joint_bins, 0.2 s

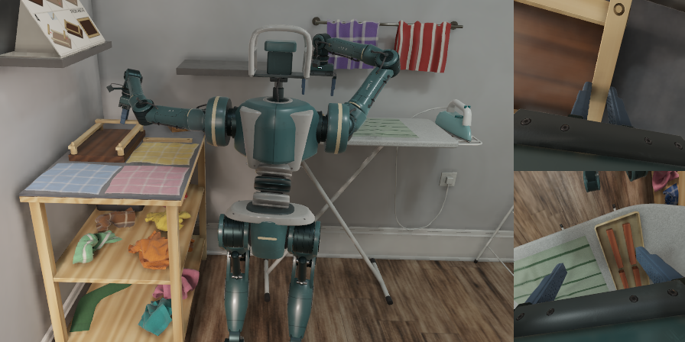R joints 143 35 -111 97 -47 97 -123, 388 -151 251, 0 0 -100, 0 100 0, 110. L joints 77 73 -51 52 -125 102 66, 399 716 75, -3 27 -96, 100 10 0, 25. Torso joints 244. Base. Camera -1487 -74 660, 92 8 -39, 10 -99 3

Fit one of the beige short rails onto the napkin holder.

128 128 128 128 128 128 128 255 126 128 128 128 129 126 129 26 128 128 128 128
